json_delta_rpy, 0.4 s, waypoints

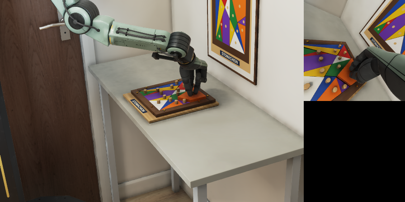R 582 -274 54, 3 2 -100, 83 55 4, 1, tips 20 45 148, 31 66 150, 8 66 150, -14 51 70. Base. Camera -303 -1739 834, 40 81 -43, 88 -47 -6

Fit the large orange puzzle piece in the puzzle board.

{"arm": {"position": {"x": -2.4, "y": 0.8, "z": -0.3}, "rotation": {"roll": 0.0, "pitch": 0.0, "yaw": 0.6}, "grip": 0.00, "thumb": {"thumb_x": 0.0, "thumb_y": 5.3, "thumb_z": -1.6}, "index": {"index_x": -0.7, "index_y": -3.0, "index_z": -1.4}, "middle": {"middle_x": -0.1, "middle_y": -3.2, "middle_z": -1.6}, "ring": {"ring_x": 0.0, "ring_y": 0.0, "ring_z": 0.1}}, "base": {"forward": -0.1, "left": 0.0, "turn_left": 0.0}}
